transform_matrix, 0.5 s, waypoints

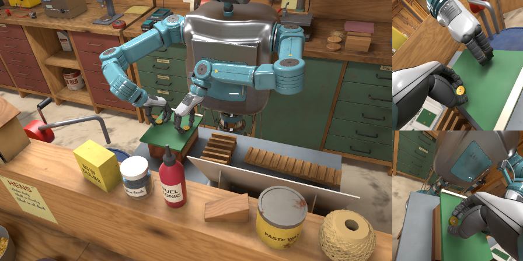R 435 -165 120, 0 1 -100, -78 63 1, 27, tips 15 26 124, 24 68 125, 7 68 125. L 438 -50 119, 0 0 -100, -91 41 0, 26, tips 15 -27 125, 24 -67 125, 6 -68 125. Base. Camera 1220 353 835, -69 -32 -64, -37 93 -6
right matrix: -0.627 -0.779 0.002 0.435 -0.779 0.627 0.012 -0.165 -0.011 0.006 -1.000 0.120; gripper: 0.027; thumb: 0.015 0.026 0.124; index: 0.024 0.068 0.125; middle: 0.007 0.068 0.125
left matrix: -0.411 -0.912 -0.002 0.438 -0.912 0.411 -0.005 -0.050 0.005 0.000 -1.000 0.119; gripper: 0.026; thumb: 0.015 -0.027 0.125; index: 0.024 -0.067 0.125; middle: 0.006 -0.068 0.125
base: 0.000 0.000 0.000

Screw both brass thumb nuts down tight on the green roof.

right matrix: -0.751 -0.661 -0.002 0.436 -0.661 0.751 0.002 -0.165 0.000 0.003 -1.000 0.120; gripper: 0.005; thumb: 0.016 0.037 0.122; index: 0.023 0.062 0.124; middle: 0.006 0.063 0.124
left matrix: -0.554 -0.833 0.000 0.439 -0.833 0.554 0.005 -0.049 -0.004 0.003 -1.000 0.119; gripper: 0.005; thumb: 0.016 -0.037 0.122; index: 0.023 -0.063 0.125; middle: 0.006 -0.063 0.124
